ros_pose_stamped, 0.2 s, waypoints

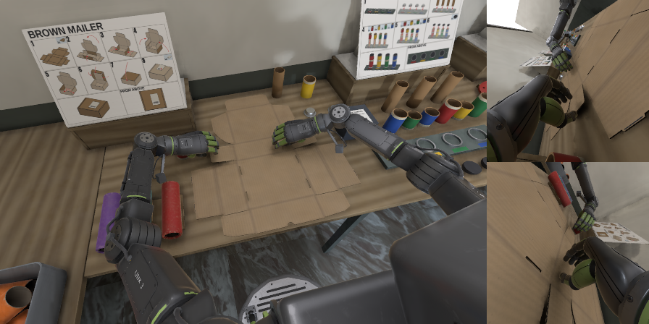R 598 -69 24, 34 36 -87, -14 93 33, 26, tips 13 27 124, 21 68 125, 4 68 125, -12 69 122, -27 71 109. L 607 201 45, 34 -41 -85, 16 91 -38, 27, tips 15 -26 124, 21 -68 125, 4 -68 125, -12 -68 122, -28 -70 109. Base. Camera 82 173 686, 58 -10 -81, -21 -98 -3
right_pose: {position: {x: 0.5978, y: -0.0688, z: 0.0239}, orientation: {x: -0.040, y: 0.965, z: 0.181, w: 0.186}}
right_gripper: {position: 0.0256}
right_thumb: {thumb_x: 0.0135, thumb_y: 0.0273, thumb_z: 0.1240}
right_index: {index_x: 0.0210, index_y: 0.0678, index_z: 0.1255}
right_middle: {middle_x: 0.0040, middle_y: 0.0678, middle_z: 0.1253}
right_ring: {ring_x: -0.0124, ring_y: 0.0685, ring_z: 0.1218}
right_little: {little_x: -0.0274, little_y: 0.0707, little_z: 0.1091}
left_pose: {position: {x: 0.6073, y: 0.2015, z: 0.0447}, orientation: {x: 0.041, y: 0.960, z: -0.205, w: 0.188}}
left_gripper: {position: 0.0267}
left_thumb: {thumb_x: 0.0152, thumb_y: -0.0261, thumb_z: 0.1244}
left_index: {index_x: 0.0210, index_y: -0.0678, index_z: 0.1255}
left_middle: {middle_x: 0.0041, middle_y: -0.0678, middle_z: 0.1252}
left_ring: {ring_x: -0.0124, ring_y: -0.0683, ring_z: 0.1217}
left_little: {little_x: -0.0276, little_y: -0.0704, little_z: 0.1091}
base: {forward: 0.0000, left: 0.0000, turn_left: 0.000}

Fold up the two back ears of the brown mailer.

right_pose: {position: {x: 0.5974, y: -0.0702, z: 0.0209}, orientation: {x: -0.040, y: 0.965, z: 0.182, w: 0.185}}
right_gripper: {position: 0.0285}
right_thumb: {thumb_x: 0.0160, thumb_y: 0.0248, thumb_z: 0.1250}
right_index: {index_x: 0.0209, index_y: 0.0687, index_z: 0.1255}
right_middle: {middle_x: 0.0041, middle_y: 0.0673, middle_z: 0.1254}
right_ring: {ring_x: -0.0125, ring_y: 0.0680, ring_z: 0.1218}
right_little: {little_x: -0.0273, little_y: 0.0708, little_z: 0.1090}
left_pose: {position: {x: 0.6050, y: 0.1979, z: 0.0278}, orientation: {x: 0.041, y: 0.960, z: -0.205, w: 0.188}}
left_gripper: {position: 0.0265}
left_thumb: {thumb_x: 0.0150, thumb_y: -0.0258, thumb_z: 0.1244}
left_index: {index_x: 0.0209, index_y: -0.0687, index_z: 0.1255}
left_middle: {middle_x: 0.0041, middle_y: -0.0683, middle_z: 0.1249}
left_little: {little_x: -0.0274, little_y: -0.0700, little_z: 0.1091}
base: {forward: 0.0002, left: 0.0003, turn_left: 0.001}
